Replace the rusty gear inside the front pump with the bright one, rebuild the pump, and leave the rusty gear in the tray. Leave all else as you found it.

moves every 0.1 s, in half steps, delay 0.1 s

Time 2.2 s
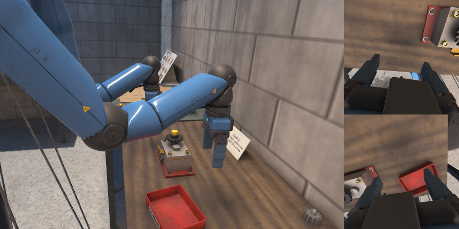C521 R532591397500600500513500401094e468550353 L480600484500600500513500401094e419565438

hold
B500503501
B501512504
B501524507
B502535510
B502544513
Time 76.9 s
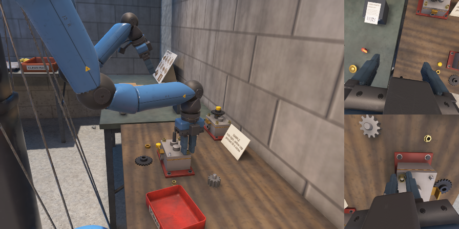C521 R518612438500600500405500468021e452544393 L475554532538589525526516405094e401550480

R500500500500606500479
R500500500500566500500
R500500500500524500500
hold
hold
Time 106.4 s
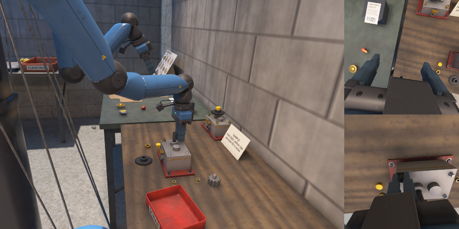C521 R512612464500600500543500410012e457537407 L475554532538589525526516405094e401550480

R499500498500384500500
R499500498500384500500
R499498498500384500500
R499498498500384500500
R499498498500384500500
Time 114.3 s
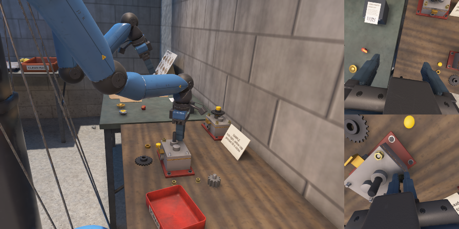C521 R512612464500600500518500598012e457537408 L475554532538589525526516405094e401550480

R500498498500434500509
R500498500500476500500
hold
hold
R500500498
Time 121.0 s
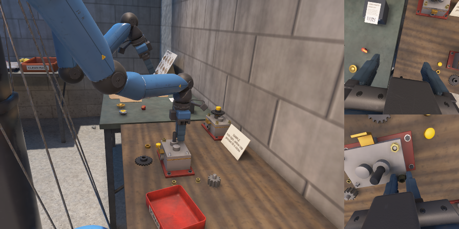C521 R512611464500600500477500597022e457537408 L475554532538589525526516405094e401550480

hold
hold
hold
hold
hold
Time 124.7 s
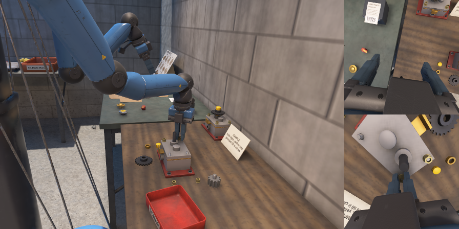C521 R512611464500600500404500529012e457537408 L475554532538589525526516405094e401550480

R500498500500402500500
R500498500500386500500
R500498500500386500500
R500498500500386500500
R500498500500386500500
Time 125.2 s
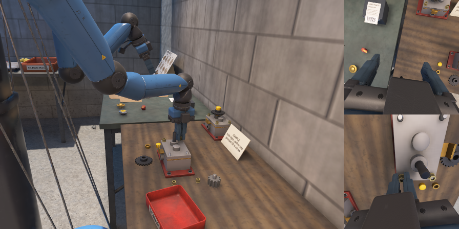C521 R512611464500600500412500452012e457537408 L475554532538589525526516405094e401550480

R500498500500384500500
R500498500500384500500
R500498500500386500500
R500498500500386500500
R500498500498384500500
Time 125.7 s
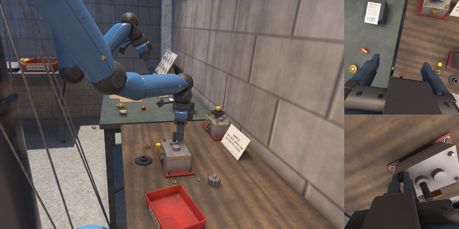C521 R512611464500600500501500400012e457538407 L475554532538589525526516405094e401550480

R500498500498384500500
R500498500500386500500
R500498500500386500500
R500498500500384500500
R500498500500386500500
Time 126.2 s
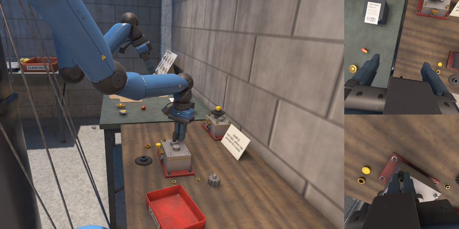C521 R512611464500600500589500455012e457537407 L475554532538589525526516405094e401550480

R500498500500386500500
R500498500500384500500
R500498500500384500500
R500498500500386500500
R500498500500386500500
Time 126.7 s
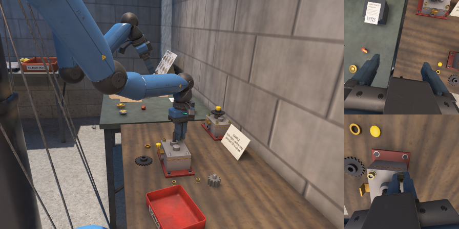C521 R512611464500600500581500559012e457537408 L475554532538589525526516405094e401550480

R500498500500384500500
R500498500500384500500
R500498500500392498510
R500498500500434498509
R500498500500478500500
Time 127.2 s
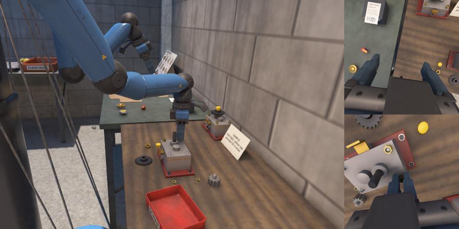C521 R512611464500600500487500599012e457537408 L475554532538589525526516405094e401550480

hold
hold
R499500498500500500500
hold
R500500500
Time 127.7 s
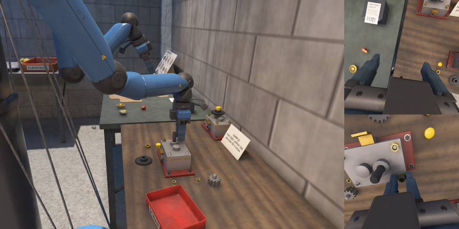C521 R512611464500600500478500597021e457537407 L475554532538589525526516405094e401550480

hold
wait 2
R500500500500548500500
R500500500500598500500
R500500500500614500500
R500500500500614500500
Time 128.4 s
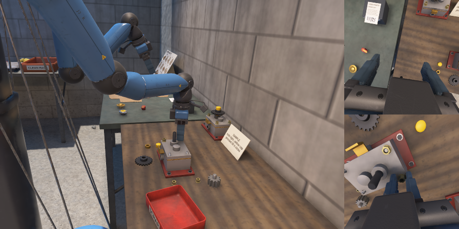C521 R512611464500600500514500599021e457537408 L475554532538589525526516405094e401550480

R500500500500614500500
R500498498500614500500
R499498498500616500500
R498500500500616500500
R500500500500614500500
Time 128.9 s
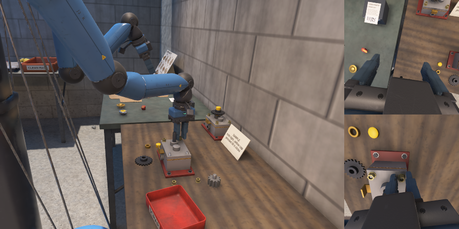C521 R512611464500600500594500534021e457538407 L475554532538589525526516405094e401550480

R500500500500614500500
R500500500500616500500
R500500500500616500500
R500498500500614500500
R500498500500614500500
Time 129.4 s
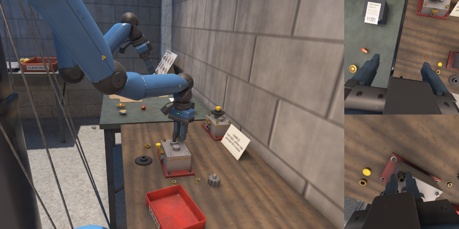C521 R512611464500600500574500432021e457537407 L475554532538589525526516405094e401550480

R500500500500614500500
R500500500500614500500
R500498500500616500500
R500498500500616500500
R500500500500614500500
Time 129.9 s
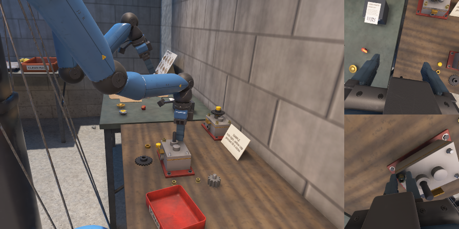C521 R512611464500600500474500403021e457537408 L475554532538589525526516405094e401550480

R498500500500614500500
R498500500500616500500
R500500500500616498500
R500500500500614498500
R500500500500606500479
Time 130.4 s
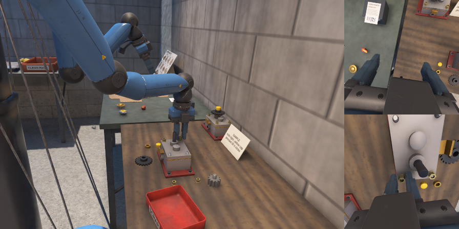C521 R512611464500600500402500479021e457537408 L475554532538589525526516405094e401550480

R500498500500566500500
R500498500500524500500
hold
hold
hold
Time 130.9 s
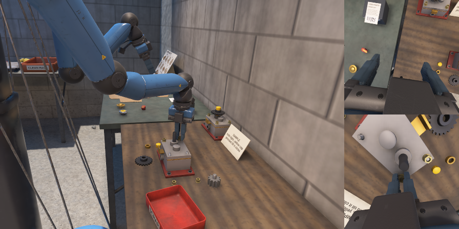C521 R512611464500600500405500530012e457537408 L475554532538589525526516405094e401550480

hold
hold
R500500500500452500500
R500500500500402500500
R500500500500386500500
R500500500500386500500
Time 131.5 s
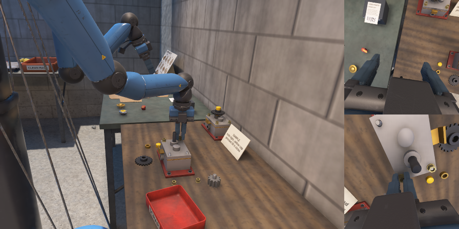C521 R512611464500600500401500483012e457537408 L475554532538589525526516405094e401550480

R500498500500386500500
R500498500500384500500
R500498500500384500500
R500498500500386500500
R500498500500386500500
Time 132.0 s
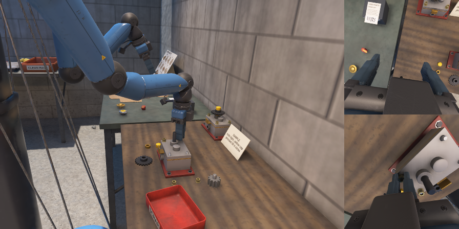C521 R512611464500600500470500405012e457538407 L475554532538589525526516405094e401550480

R500498500500386500500
R500498500500386500500
R500498500498384500500
R500498500498384500500
R500496498500386500500
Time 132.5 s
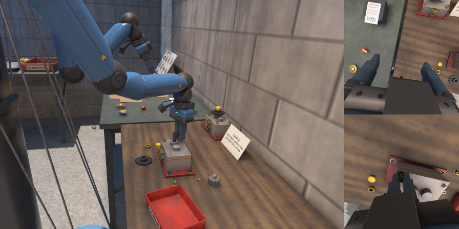C521 R512611464500600500571500429012e457537407 L475554532538589525526516405094e401550480

R500496498500386500500
R500496498500386500500
R500496500500384500500
R500496500500384500500
R500496500500386500500
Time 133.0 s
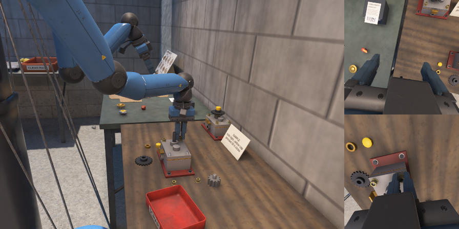C521 R512611464500600500596500530012e457538407 L475554532538589525526516405094e401550480

R500496498500386500500
R500496498500384500500
R500496500500384500500
R500498500500386498500
R498500500500394500500
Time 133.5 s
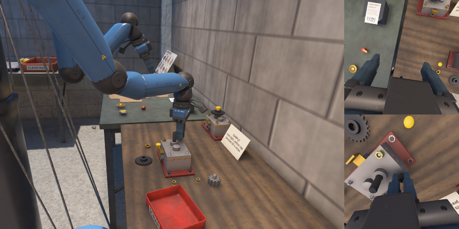C521 R512610464500600500518500598012e457537408 L475554532538589525526516405094e401550480

R499500498500434500500
R500500500500476500500
hold
hold
R500478500
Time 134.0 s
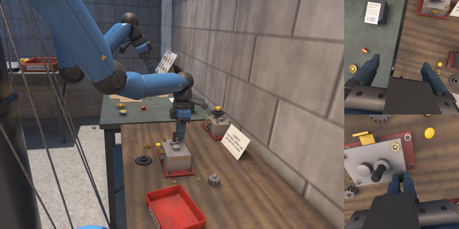C521 R512610464500600500477500597012e457537407 L475554532538589525526516405094e401550480

R500458498500504500500
R499444494500524500500
R499442487500548500500
R502458464500576500500
R506480438500600502500
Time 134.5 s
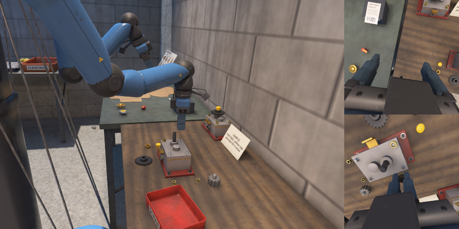C521 R512598462501600500503500600012e455539405 L475554532538589525526516405094e401550480

R507504424500612502500
R508520422500614500500
R509532424500614500500
R508538428500614500500
R508542432498614500500
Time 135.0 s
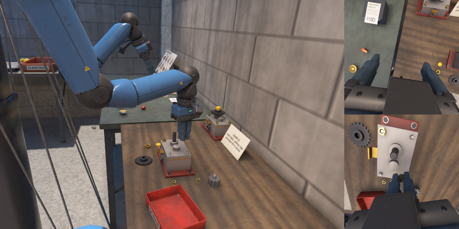C521 R514602441500600501589500546012e450544394 L475554532538589525526516405094e401550480

R505544433498614500500
R507548436500614500500
R506554440500614500500
R504558446500614500500
R505562452500612500500
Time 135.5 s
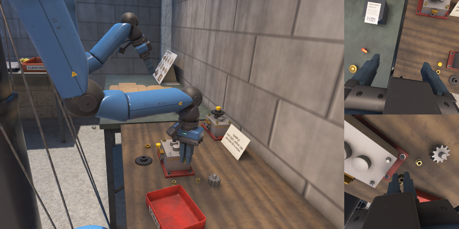C521 R516615424500600500582500443012e446547386 L475554532538589525526516405094e401550480

R504560466500602500500
R502552482500586500500
R501538494500552500500
R500522500500518500512
R500508500
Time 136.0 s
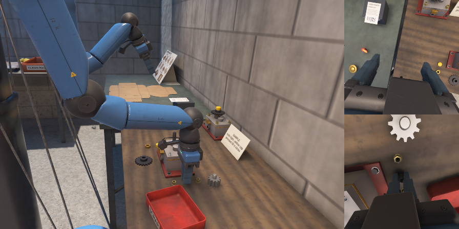C521 R517629417499600500522500402012e447546385 L475554532538589525526516405094e401550480

hold
hold
hold
hold
hold
hold
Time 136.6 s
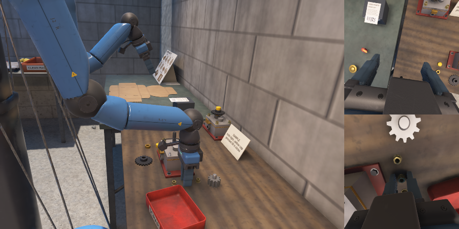C521 R517630417500600500522500402024e448546385 L475554532538589525526516405094e401550480

R498482501500508500500
R497460503500522500500
R492438517500548500500
R485422531500572500500
R477420546498582500500
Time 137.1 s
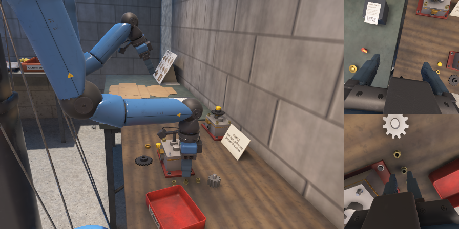C521 R515619420500600500496500400024e445547384 L475554532538589525526516405094e401550480

R472424557500584500500
R468430567500584500500
R465436572500584502500
R462444575500584502500
R461452579502584500500
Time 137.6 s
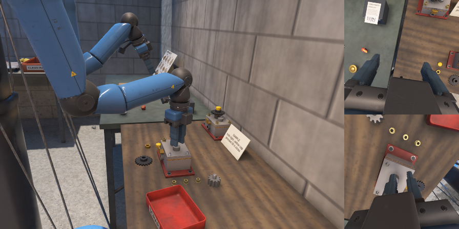C521 R507600437500600500426500433024e443547388 L475554532538589525526516405094e401550480

R458466585502584500500
R458482585500584500500
R465514570500584500500
R476542552502580500500
R487556528502560500500
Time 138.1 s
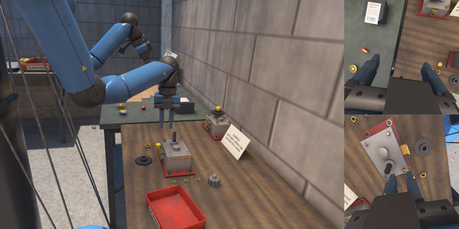C521 R496597458500600499400500506024e445545397 L475554532538589525526516405094e401550480

R496556507500536500500
R499550498500516500500
R500542498
R500530500
R500518500502500500476
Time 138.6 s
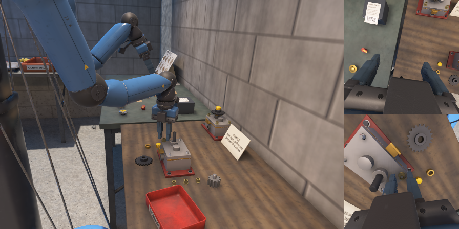C521 R495610460500600499404500529024e445544399 L475554532538589525526516405094e401550480

hold
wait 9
R499500498
hold
hold
R499500498500452500500
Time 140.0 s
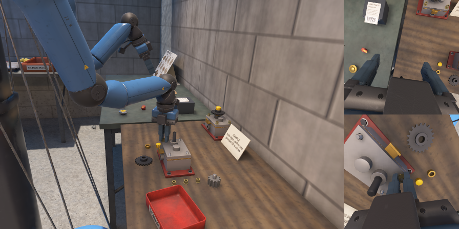C521 R496612460500600500404500529012e445544399 L475554532538589525526516405094e401550480

R499500498500404500500
R499500498500386500500
R499500498500384500500
R499500498500384500500
R499500498500384500500
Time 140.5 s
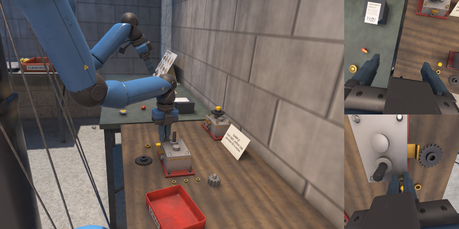C521 R496612460500600500412500453012e445544399 L475554532538589525526516405094e401550480

R499500498500384500500
R499500498500384500500
R499500498500384500500
R499500498500384500500
R499500498500384500500
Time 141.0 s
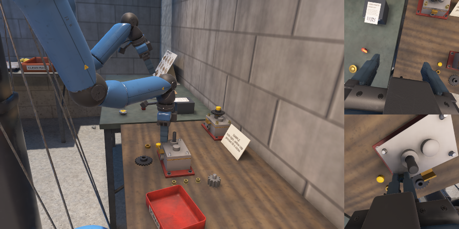C521 R495612460500600500501500400012e445544399 L475554532538589525526516405094e401550480

R499500498500384500500
R499500498500384500500
R499500498500384500500
R498500500500384500500
R498500500500384500500
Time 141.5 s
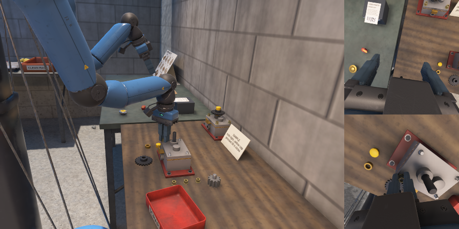C521 R496612460500600500589500455012e445544399 L475554532538589525526516405094e401550480

R499500498500384500500
R499500498500384500500
R499500498500384500500
R499500498500384500500
R498500500500386500500
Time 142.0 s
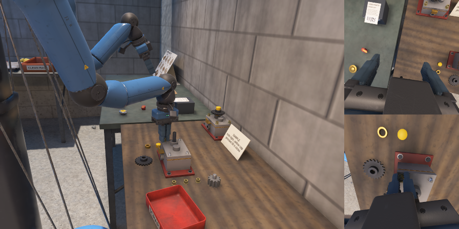C521 R496612460500600500581500559012e445544399 L475554532538589525526516405094e401550480

R498500500500386500500
R498500500500384500500
R499500498500392500510
R499500498500434500509
R499500498500476500500
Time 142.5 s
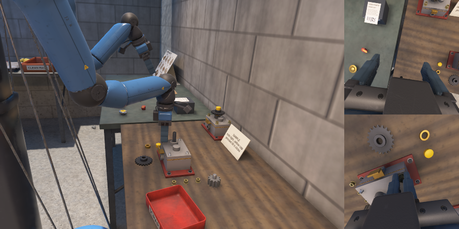C521 R496612460500600500488500599012e445544399 L475554532538589525526516405094e401550480

hold
hold
hold
hold
hold
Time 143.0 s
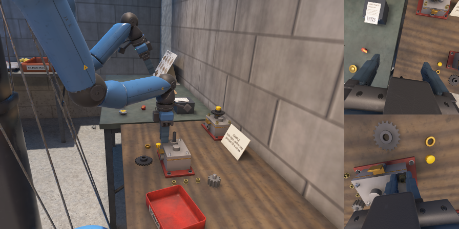C521 R495612460500600500477500597021e445544399 L475554532538589525526516405094e401550480

hold
R500498502500550500500
R500498500500598500500
R500500500500612500500
R500500500500614500500
R500500500500616500500
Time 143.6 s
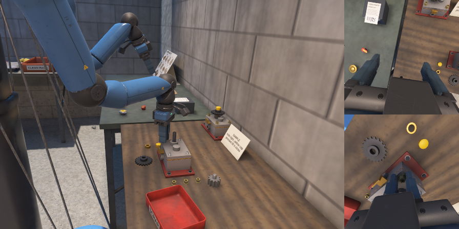C521 R495612460500600500544500590021e445544399 L475554532538589525526516405094e401550480

R500498500500614500500
R500498500500614500500
R500500500500616500500
R500500500500616500500
R500500500500614500500
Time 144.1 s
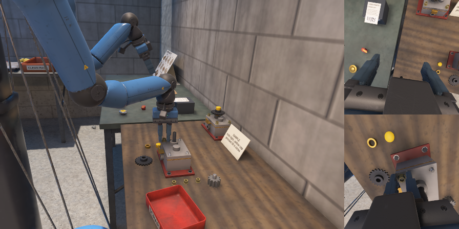C521 R495612460500600500600500502021e445544399 L475554532538589525526516405094e401550480

R500500500500614500500
R500500500500616500500
R500498500500616500500
R500498500500614500500
R500500500500614500500
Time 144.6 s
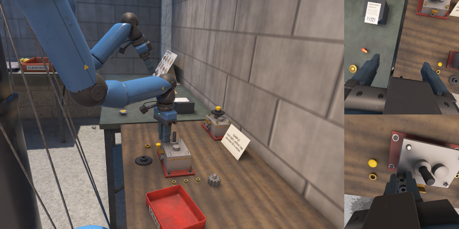C521 R496612460500600500548500412021e445544399 L475554532538589525526516405094e401550480

R498500500500614500500
R500500500500616500500
R500500500500616500500
R500498500500614498500
R500498500500614498500
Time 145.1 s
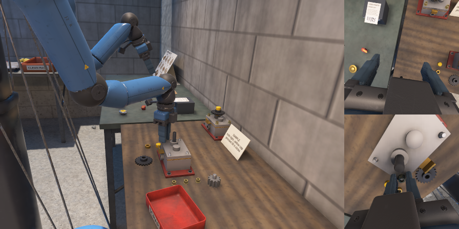C521 R496612460500600500444500417021e445544399 L475554532538589525526516405094e401550480

R500500500500614500500
R500500500502614500500
R500500500502616500500
R498500500500608500479
R498500500500566500500
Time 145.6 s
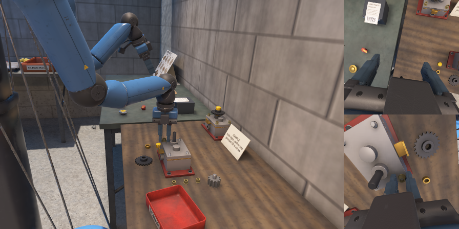C521 R496612460500600500401500511021e445544399 L475554532538589525526516405094e401550480

R500498500500522500500
hold
hold
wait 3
R500498500500452500500
R500498500500404500500
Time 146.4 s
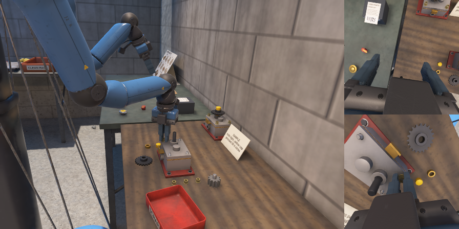C521 R495612460500600500404500529012e445544399 L475554532538589525526516405094e401550480

R500498500500388500500
R500498500500386500500
R500498500500384500500
R500498500500384500500
R498498500500386500500
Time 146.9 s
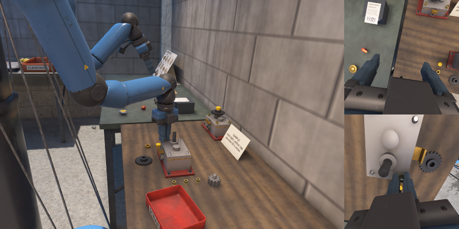C521 R496612460500600500424500435012e445544399 L475554532538589525526516405094e401550480

R498498500500386500500
R498498500500384500500
R498498500500384500500
R498498500500386500500
R498498500500386500500
